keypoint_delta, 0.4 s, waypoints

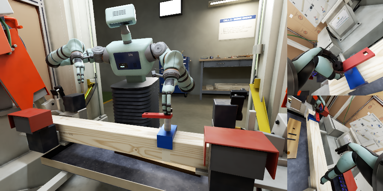R -322 71 762, 0 100 1, 32 1 -95, 81, tips 13 -10 103, 18 89 104, 3 90 105. L 81 171 526, 0 100 1, 22 0 97, 38, tips 13 -14 104, 18 -64 106, 4 -65 105. Base. Camera 870, -1 21 98, 100 4 0

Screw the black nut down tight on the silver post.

R500500501500501498500500498t500500500i500500500 L500499498445500488555499509t500500500i500500500m500500500 B500500500
